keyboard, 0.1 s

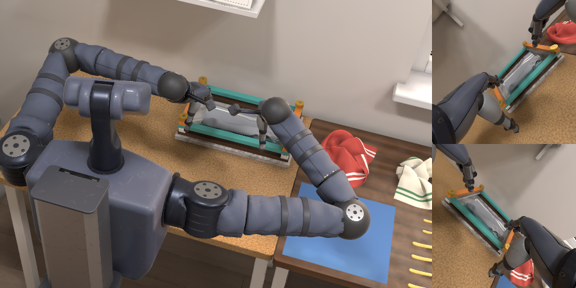R 224 1176 1305, 4 99 13, 6 -13 99, 96, tips 15 -12 123, 21 105 124, 4 106 126, -12 107 122, -28 104 102. L 44 1177 1356, 4 99 13, -50 13 -85, 96, tips 15 12 123, 21 -106 124, 4 -106 126, -13 -107 122, -28 -104 102. Base. Camera 2144, 5 69 72, 100 -8 0

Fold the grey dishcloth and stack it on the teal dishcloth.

esc
